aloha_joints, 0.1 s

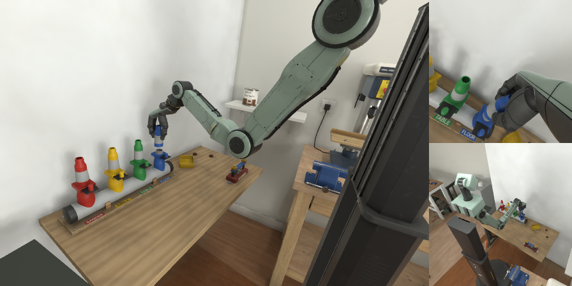R joints 15 23 94 3 -81 -4, 704 -134 248, -1 1 -100, 98 -18 -1, 28, tips 19 33 148, 31 80 150, 7 80 150, -13 51 68. Torso joints 799. Base. Camera 120 588 610, 35 -85 -38, -90 -41 10
[0.259, 0.409, 1.639, 0.050, -1.411, -0.065, 0.24, 0.019, 0.033, 0.148, 0.031, 0.080, 0.150, 0.007, 0.080, 0.150, -0.013, 0.051, 0.068, 0.799, 0.000, 0.000, 0.000]

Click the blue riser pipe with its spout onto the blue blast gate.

[0.274, 0.414, 1.589, 0.056, -1.356, -0.082, 0.12, 0.022, 0.057, 0.140, 0.029, 0.068, 0.146, 0.007, 0.067, 0.145, -0.013, 0.051, 0.068, 0.799, 0.000, 0.000, 0.000]
